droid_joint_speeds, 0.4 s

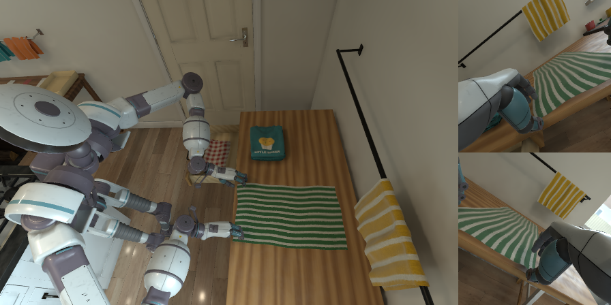R joints 100 50 -112 130 -6 -79 105, 629 -122 819, 41 1 -91, 91 0 41, 44, tips 21 26 154, 30 91 155, 6 91 154. L joints 102 52 -114 130 -6 -77 106, 633 144 817, 41 0 -91, -91 0 -41, 49, tips 21 -23 153, 30 -93 155, 6 -93 155. Torso joints 440. Base. Camera 758 -407 1886, -14 57 -81, 99 8 -12

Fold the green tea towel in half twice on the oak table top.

[-0.03, 0.00, -0.01, 0.03, -0.05, -0.03, 0.02, 0.63, 0.000, 0.000, 0.000, 0.000, 0.000, 0.000, 0.000, 0.000, 0.000, -0.03, 0.01, -0.01, 0.02, -0.07, -0.02, 0.03, 0.58, 0.000, 0.000, 0.000, 0.000, 0.000, 0.000, 0.000, 0.000, 0.000, 0.000, 0.000, 0.000, 0.000]
